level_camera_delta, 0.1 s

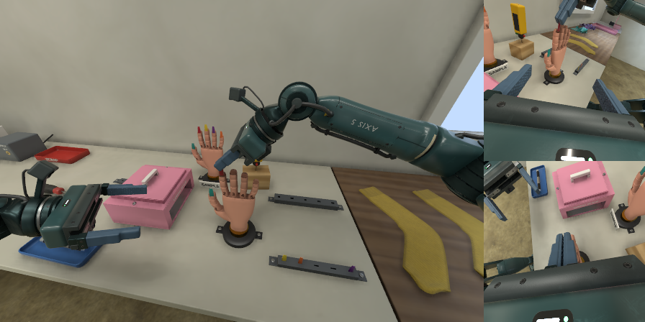R -48 225 348, -70 71 11, 17 1 99, 1. L -212 276 260, 92 22 32, 32 0 -95, 110. Base. Camera 475, 0 53 85, 100 0 0

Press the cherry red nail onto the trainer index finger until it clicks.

R501501501500500500499 L500500500
